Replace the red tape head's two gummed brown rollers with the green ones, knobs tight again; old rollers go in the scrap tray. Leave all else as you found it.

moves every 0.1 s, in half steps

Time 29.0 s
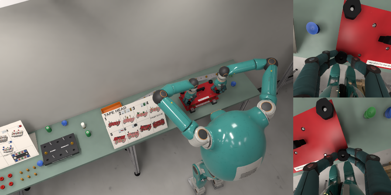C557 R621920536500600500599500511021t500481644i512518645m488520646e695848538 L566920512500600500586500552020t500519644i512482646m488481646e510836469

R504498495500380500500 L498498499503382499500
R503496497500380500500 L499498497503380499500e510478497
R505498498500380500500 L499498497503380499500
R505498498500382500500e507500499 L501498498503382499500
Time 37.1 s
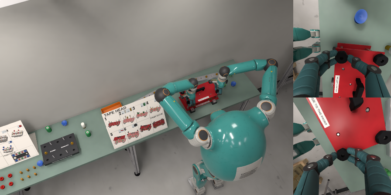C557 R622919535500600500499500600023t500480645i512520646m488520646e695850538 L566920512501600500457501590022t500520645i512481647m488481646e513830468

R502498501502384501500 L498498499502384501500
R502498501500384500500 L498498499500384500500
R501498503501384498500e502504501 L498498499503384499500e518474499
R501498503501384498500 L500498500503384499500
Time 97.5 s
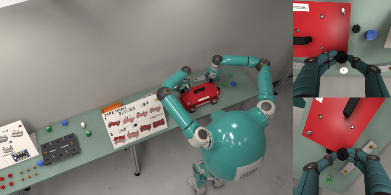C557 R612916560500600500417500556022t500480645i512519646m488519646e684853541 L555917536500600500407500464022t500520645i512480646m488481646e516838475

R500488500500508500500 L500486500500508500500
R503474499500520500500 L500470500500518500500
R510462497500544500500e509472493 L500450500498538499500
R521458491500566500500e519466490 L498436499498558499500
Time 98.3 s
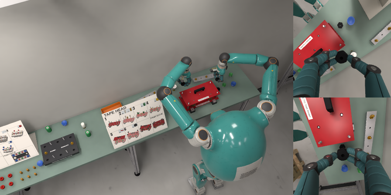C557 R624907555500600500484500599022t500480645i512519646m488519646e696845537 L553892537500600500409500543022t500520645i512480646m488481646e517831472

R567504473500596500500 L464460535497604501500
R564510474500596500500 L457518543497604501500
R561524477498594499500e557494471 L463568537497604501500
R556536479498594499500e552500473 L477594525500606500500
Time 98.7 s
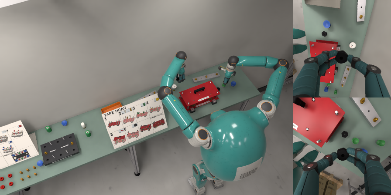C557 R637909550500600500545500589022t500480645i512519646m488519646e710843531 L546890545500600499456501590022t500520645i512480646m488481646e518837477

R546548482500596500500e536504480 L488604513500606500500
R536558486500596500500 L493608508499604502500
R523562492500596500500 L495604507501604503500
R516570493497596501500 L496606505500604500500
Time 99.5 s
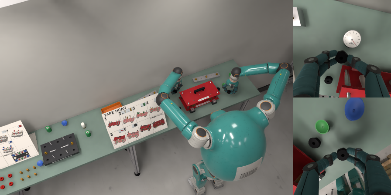C557 R648937546500600500595500470022t500480645i512519646m488519646e716852529 L543936548500600500588500547022t500520645i512480646m488481646e515862481

R501540498500516500500 L500548500500520500500
R500526500 L500530500
R500514500 L500514500
hold
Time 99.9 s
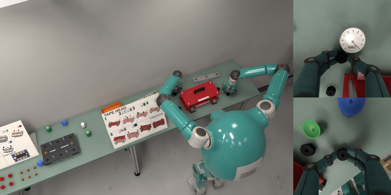C557 R648943546500600500593500463022t500480645i512519646m488519646e715855531 L543944548500600500592500539022t500520645i512480646m488481646e516866481

hold
R500502500t500513495i500489497m500489496 L500500500500500500500t500486495i500511497m500510497
R500500500t500504499i500496499m500496499 L500498500t500495499i500504499m500504499
Rt500499500i500501500m500501500 Lt500501500i500499500m500499500
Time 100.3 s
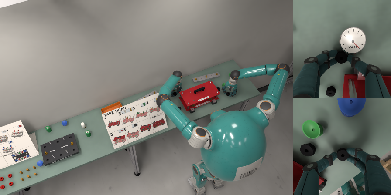C557 R648943546500600500593500463023t500480645i512520646m488519646e715855531 L543944548500600500592500539023t500520645i512480646m488481646e516866481

Rt500498500i500502500m500502500 Lt500502500i500498500m500498500
Rt500497500i500503500m500504500 Lt500503500i500497500m500497500
R500498500t500496500i500504500m500504500 L500498500t500504500i500496500m500496500
R500484500t500494500i500506500m500506500 L500486500t500512500i500488500m500488500
R500464500500502500500 L500472500500498500500
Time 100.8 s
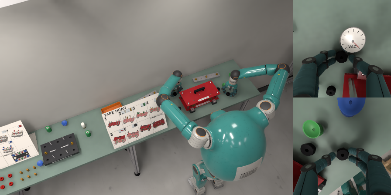C557 R648942546500600500593500463033t500474645i512524646m488524646e715854530 L543943548500600500592500539035t500527646i512474647m488475647e516865481

R498440499500510500500 L500454500500488500500m500491500
R494422498500518500500m500502500e507460488 L502440496500474500500
R482402497500526500500 L501424487502454501500
R465392496500532500500 L501414477501438498500
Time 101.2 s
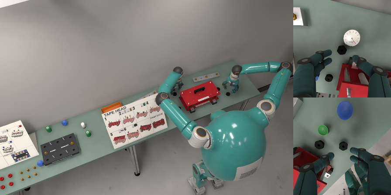C557 R647928545500600500589500454039t500471645i512527646m488528646e716847528 L543932547500600500586500551051t500534646i512466647m488466647e514858479

R436396493500534500500 L498412456501428498500
R411414490498536499500 L500422435500424500500
R392440489498536499500e402468534 L500440416500424500500e458446440
R380462486498536499500 L501460401501424498500e454452432
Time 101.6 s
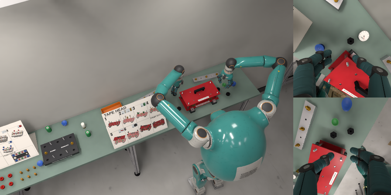C557 R632908544500600500574500433039t500471645i512528646m488528646e702839533 L544915536500600501548500588051t500535646i512466647m488466647e506846469

R374480486500536500500 L502480393501422498500
R374494486500536500500 L500496392498424499500
R382498487500534500500 L500498403498432499500
R393500487499530502500 L501502416499440497500
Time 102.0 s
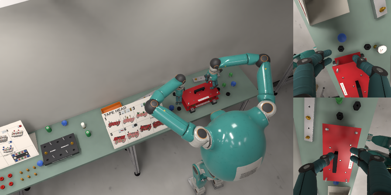C557 R605904541501600499554499416039t500471645i512528646m488528646e675838538 L544910514500600501494499600051t500535646i512466647m488466647e497841454

R414502489501524503500 L502502432501452498500
R437502492502518501500 L501502449500464500500
R467500497 L500500472498480499500
L501500492
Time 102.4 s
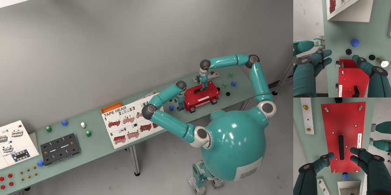C557 R588904539501600500539500408039t500471645i512528646m488528646e661838537 L544910500500600501462499592051t500535646i512466647m488466647e494839446

R501500503499500502500
hold
Lt500501500
Lt500506502i500494502m500494502
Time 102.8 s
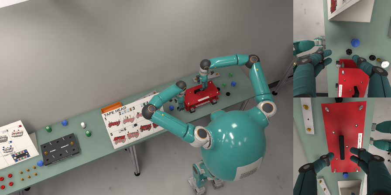C557 R588904539500600500539500408039t500471645i512528646m488528646e662838537 L544910500500600500461500592051t500535646i512466647m488466647e494839446

Lt500519504i500481503m500481503
Lt500528503i500472502m500472502
Lt500530499i500470499m500468498
Lt500521497i500476497m500476497
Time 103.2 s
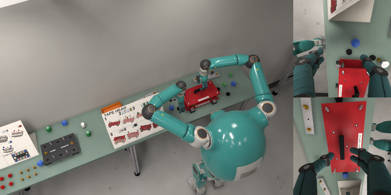C557 R588904539500600500539500408039t500471645i512528646m488528646e662838537 L544910500500600500461500592105t500561649i512440650m488439650e494839446

Lt500514496i500486497
hold
hold
R500528500500502500500t500503500i500496500m500496500e497506501 Lt500496500i500504500m500504500
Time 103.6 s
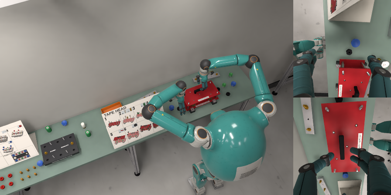C557 R588904539500600500539500408039t500471645i512528646m488528646e662838537 L544910500500600500461500592126t500574646i512426647m488426647e494839446

R500556500t500504500 Lt500487500i500512500m500512500
R500558500i500495500m500496500
R500544500t500504500i500495500m500496500 Lt500490499i500510499m500510499
R498522499t500504500i500496500m500496500 L500498500t500494499i500510499m500510499
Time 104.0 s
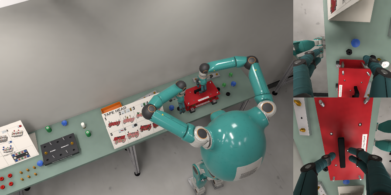C557 R588915539500600500538500408031t500475645i512523646m488524646e661843538 L544911500500600500461500592106t500562646i512439647m488438647e494839446

R498508499t500504500i500496500m500496500 Lt500495500i500511500m500511500
Rt500504500i500496500m500496500 Lt500495500i500512500m500511500
Rt500504500i500496500m500496500 Lt500494500i500512498m500512499
Rt500504500i500496500m500496500 L500500500t500493500i500512494m500511495
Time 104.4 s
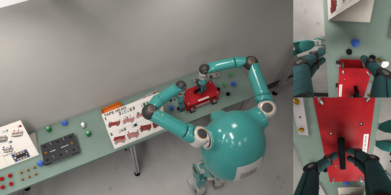C557 R588916539500600500538500408021t500480645i512518646m488519646e661843538 L544910500500600500461500592086t500555645i512453646m488452647e494839446

Rt500504500i500496500m500496500 Lt500492500i500513488m500512490
Rt500504500i500496500m500496500 Lt500491499i500512486m500513485
Rt500504500i500495500m500496500 L500498500t500491496i500511490m500512489
Rt500499500i500501500m500496500 Lt500491492i500510495m500511494
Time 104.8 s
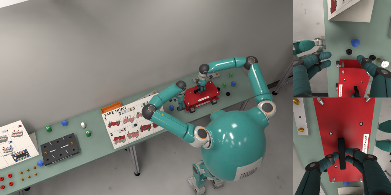C557 R588916539500600500538500408014t500484645i512515647m488515647e661843538 L544910500500600500461500592058t500545644i512469632m488469633e494839446

Rt500507498i500494498m500495498 Lt500491488i500509498m500509498
R502494501t500524488i500481491m500482492 Lt500488487i500506499m500506499
R502486501t500537476i500470484m500471484 Lt500490492m500504500
R500478500t500540470i500467480m500468481 Lt500492496m500502500
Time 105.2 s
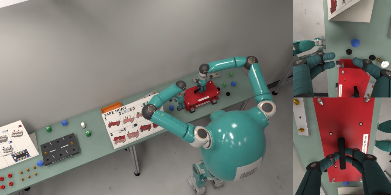C557 R588915539500600499538499408010t500487645i512513646m488514646e661843538 L544910500500600500461500592037t500531630i512477630m488477631e494839446

R500476500i500466480m500467481 Lt500494499
R499476502t500537473i500465480 L501498498t500495500
R499476502m500466480 Lt500496500
R499468502i500465479
